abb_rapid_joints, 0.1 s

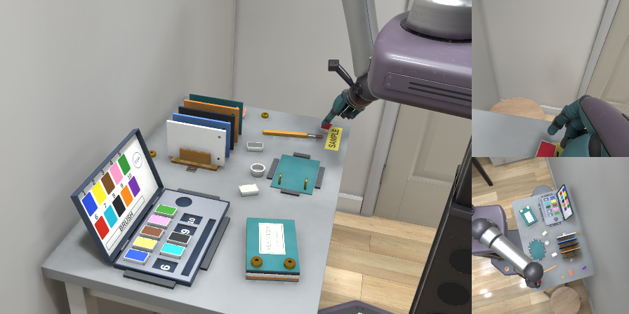R joints 44 90 -10 110 2 -64 59, 302 -319 43, 50 0 -87, -1 -100 0, 28, tips 15 17 125, 15 76 125, 6 43 74, -10 40 66, -21 39 60. Torso joints 903. Base. Camera 27 931 705, 34 -77 -54, -90 -43 4
MoveAbsJ [44.0,89.7,-10.5,109.9,2.0,-64.2,59.4], vmax, fine, tool0;
g_MoveTo 27.5;
Set_thumb [14.8,17.2,124.5];
Set_index [14.8,76.2,125.3];
Set_middle [6.5,43.4,74.3];
Set_ring [-10.3,39.8,66.3];
Set_little [-21.2,39.1,59.5];
Set_torso [903.4];
Set_base [0.0,0.0,0.0];

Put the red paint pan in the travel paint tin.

MoveAbsJ [44.1,92.3,-10.1,107.3,2.5,-64.2,59.2], vmax, fine, tool0;
g_MoveTo 32.9;
Set_thumb [14.8,13.3,124.5];
Set_index [14.8,80.1,125.3];
Set_middle [6.5,43.5,74.4];
Set_ring [-10.4,39.9,66.3];
Set_little [-21.1,38.9,59.7];
Set_base [-0.2,0.2,0.0];
